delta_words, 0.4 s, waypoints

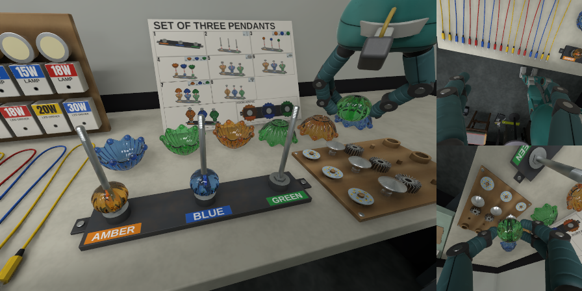R 203 93 261, 26 91 33, -80 1 59, 35, tips 0 -26 145, 12 26 146, -12 25 146. L -424 -51 13, 0 100 0, 93 0 37, 126, tips 0 75 145, 12 -74 147, -12 -74 147. Base. Head -18 32. Camera 242, 0 53 85, 100 0 0

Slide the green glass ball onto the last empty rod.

R left 96 up 41 near 30 ccw 5 close 14t500510497i500492498m500492498 L right 0 tipaway 0 B500500500
